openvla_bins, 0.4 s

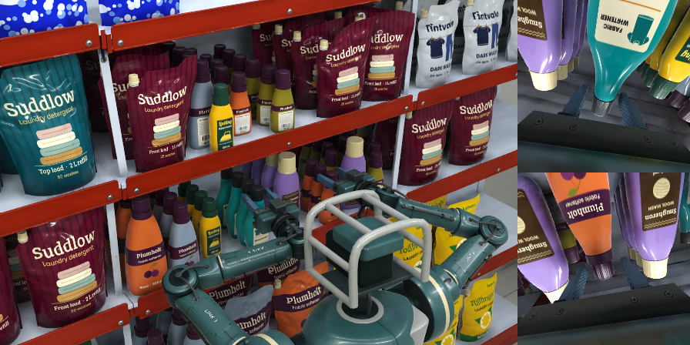R 203 7 1963, -59 -34 73, -81 27 -52, 62. L -5 62 1825, -51 -52 68, -86 23 -46, 56. Base. Camera 2121, 0 -88 -47

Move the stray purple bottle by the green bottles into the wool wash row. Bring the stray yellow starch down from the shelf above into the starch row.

150 127 104 129 132 131 143 141 129 96 127 128 128 130 128 128 128
